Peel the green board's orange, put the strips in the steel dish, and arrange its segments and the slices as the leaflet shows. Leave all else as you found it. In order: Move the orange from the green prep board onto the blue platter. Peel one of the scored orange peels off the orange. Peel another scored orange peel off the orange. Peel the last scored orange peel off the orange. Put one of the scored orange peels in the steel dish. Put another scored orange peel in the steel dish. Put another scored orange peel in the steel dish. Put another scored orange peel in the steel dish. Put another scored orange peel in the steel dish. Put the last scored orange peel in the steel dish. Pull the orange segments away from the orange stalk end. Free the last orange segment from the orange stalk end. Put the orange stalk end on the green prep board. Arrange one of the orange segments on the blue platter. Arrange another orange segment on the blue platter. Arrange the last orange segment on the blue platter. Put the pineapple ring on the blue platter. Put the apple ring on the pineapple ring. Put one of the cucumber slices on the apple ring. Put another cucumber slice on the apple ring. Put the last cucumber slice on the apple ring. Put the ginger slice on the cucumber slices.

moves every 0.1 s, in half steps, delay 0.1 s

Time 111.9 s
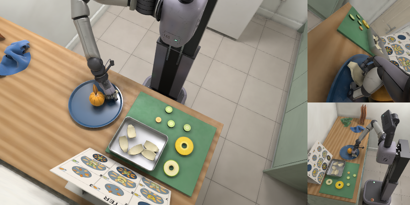C564 R469753375500600500559500419031t512509591i513569592m505536562r492534555e439660446

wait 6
Rt501505500i500495500
hold
Ri501495500
Rt501504500i501495500
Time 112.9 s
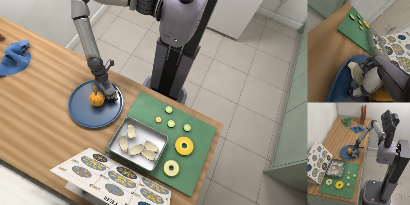C564 R470753375500600500559500419025t513513591i513565592m505536562r492534555e439660446

Rt500501500i500499500
Rt500502499i500497499
R502500499t500503499i500496499m500500498r500500498
Rt500504499i501495499m500500497
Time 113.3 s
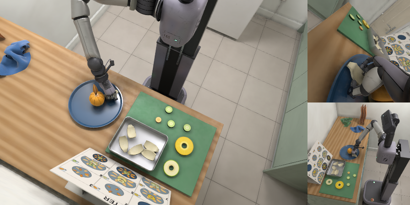C564 R470753375500600500559500419024t513514591i513564592m505536562r492534555e439660446

R502486499r500500497
R502460499t500504499m500500498
R503434497i500496499m500500498r500500498
R505416496r500501499
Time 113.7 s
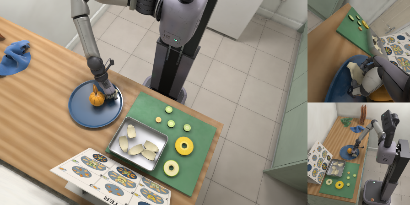C564 R469750375500600499559500419022t513515590i514563592m505537559r492534552e439659446

R518412477500494500500
R537418452502486499500
R559436417503478501500
R579460389503470501500
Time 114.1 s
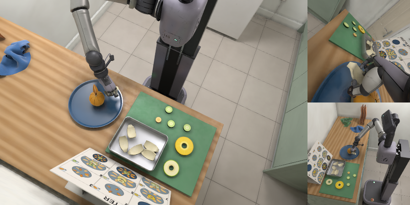C564 R472737371500600500561500421022t513515590i513563592m505537558r492535551e439654449

R594480370500464500500e527502346
R601492361500462500500e538522342
R605498358499460498500
R606498357497460499500
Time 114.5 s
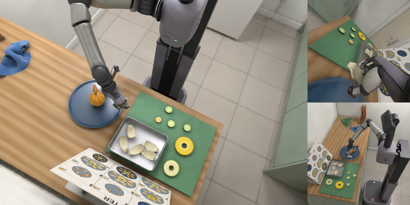C564 R485734352499600501575501434022t513515590i513563592m505537558r492535551e443652428

R606498357497460499500
R606498357497462499500t501504500i501495499r500500499
R594510376497466499500
R573530408497476499500
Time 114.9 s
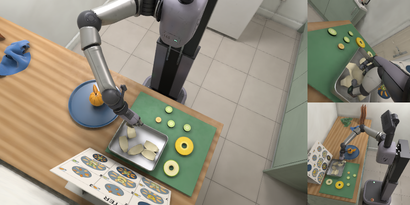C564 R501734330499600501587501451021t514516590i514561591m505537558r492535551e454659405

R547540444497484499500
R523532473
hold
hold
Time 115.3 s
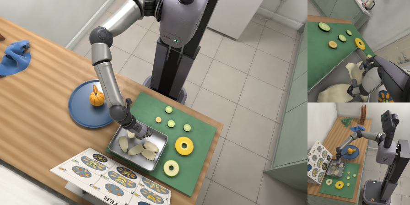C564 R508739320500600500591500459021t514515591i514561591m505537558r492535550e465667393

hold
hold
R503514501
R503530501
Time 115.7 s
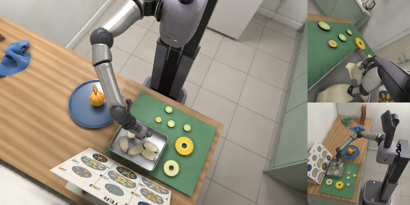C564 R508739320500600500591500459021t514515591i514561591m505537558r492535550e466668393

R503544501
R502544499
R502534499
hold
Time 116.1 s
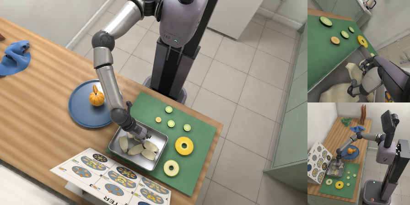C564 R508745320500600500591500459021t514515591i514561591m505537558r492535550e467671392

hold
hold
hold
Ri500496499
Rt500502500i500499500
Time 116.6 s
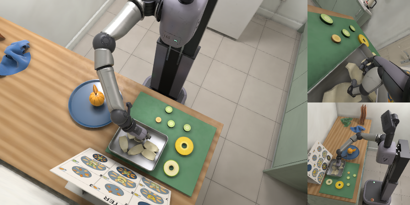C564 R508747320500600500591500459021t514515591i514561591m505537558r492535550e467673392

Rt500499500i500501500
Rt500497500i500502500
Rt499496500i500503500
R501498502t499496500i500504500
